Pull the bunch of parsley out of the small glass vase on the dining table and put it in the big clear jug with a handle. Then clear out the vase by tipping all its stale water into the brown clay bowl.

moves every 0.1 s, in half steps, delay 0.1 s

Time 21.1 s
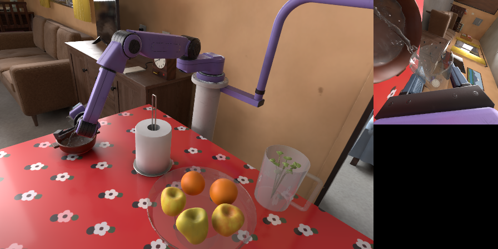C530 R412611444461526588441419498060e460541424

R498496496508498495500
hold
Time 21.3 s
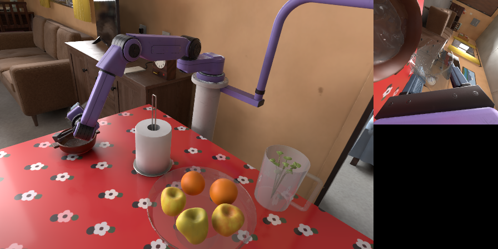C530 R412610443461523589438422493060e460543424

hold
hold
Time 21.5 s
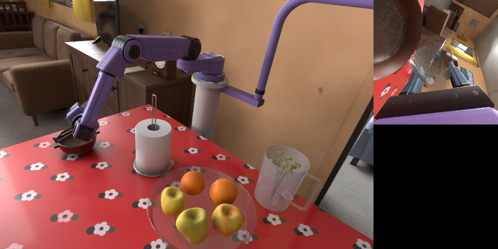C530 R412610443461522589438422492060e460543423

hold
R500502504494500503500
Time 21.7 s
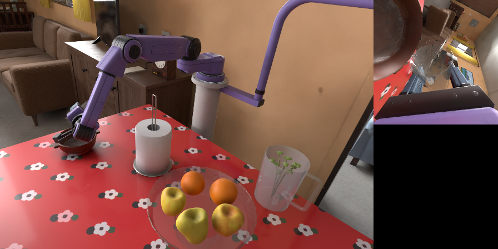C530 R412610443461522589438422492060e460543423

R503506506489500507500
R507510509479502512500
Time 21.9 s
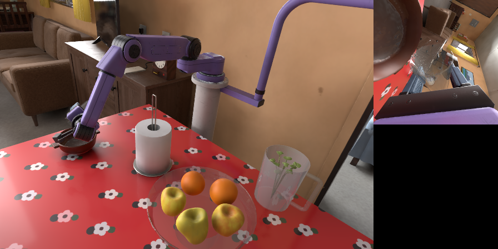C530 R412610443461523589438422493060e460542424

R509514513471500517500
R507514515468500519500
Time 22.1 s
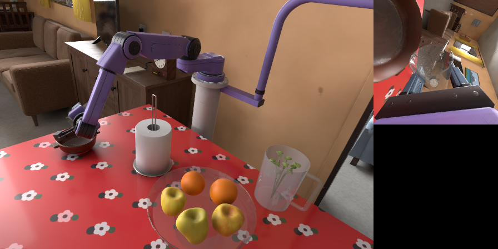C530 R413611444460528587442419499060e460540424

R507512515467500517500
R507508513467500517500
